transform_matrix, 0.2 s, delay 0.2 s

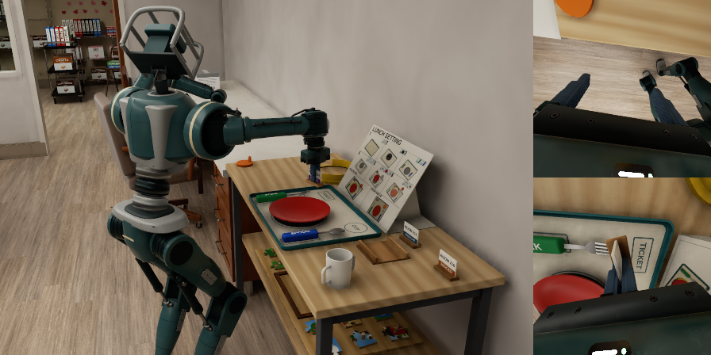R 528 -257 878, -1 -1 -100, 96 -26 0, 3. L 455 204 945, -1 0 -100, -62 -78 1, 102. Base. Camera -933 -1338 1562, 69 63 -35, 67 -74 -1
right matrix: 0.263 0.965 -0.006 0.528 0.965 -0.263 -0.010 -0.257 -0.011 -0.003 -1.000 0.878; gripper: 0.003
left matrix: 0.784 -0.621 -0.012 0.455 -0.621 -0.784 0.001 0.204 -0.010 0.006 -1.000 0.945; gripper: 0.102
base: 0.000 0.000 0.000

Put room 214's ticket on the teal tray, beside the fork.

right matrix: 0.263 0.965 -0.007 0.528 0.965 -0.263 -0.010 -0.257 -0.012 -0.004 -1.000 0.878; gripper: 0.000
left matrix: 0.784 -0.621 -0.011 0.454 -0.621 -0.784 0.001 0.203 -0.009 0.006 -1.000 0.945
base: 0.052 0.057 -0.134
